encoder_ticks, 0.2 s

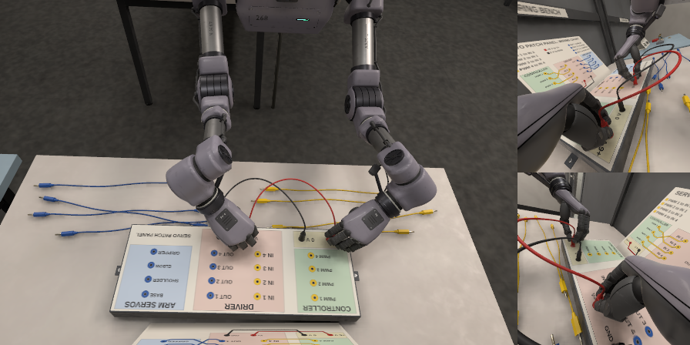R joints 56 -6 54 31 -87 -30, 686 -88 70, -19 21 -96, 71 71 2, 2, tips 15 36 124, 21 55 126, 5 51 124, -11 48 121, -29 50 109. L joints 48 2 64 49 -84 -34, 682 121 68, -7 -40 -91, -69 68 -25, 3, tips 16 -37 123, 21 -56 125, 5 -55 125, -11 -50 121, -29 -51 110. Torso joints 354. Base. Camera 1091 -89 839, -61 3 -79, -1 100 4
2682,1977,2658,2402,1053,1704,2,15,36,124,21,55,126,5,51,124,-11,48,121,-29,50,109,2594,2066,2776,2604,1094,1664,3,16,-37,123,21,-56,125,5,-55,125,-11,-50,121,-29,-51,110,354,0,0,2048

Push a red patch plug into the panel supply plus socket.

2663,1977,2673,2397,1048,1703,0,20,64,112,19,32,114,5,47,122,-11,48,121,-29,49,109,2578,2065,2787,2597,1093,1664,0,19,-63,111,20,-41,119,5,-43,119,-11,-51,121,-29,-51,110,353,0,0,2048
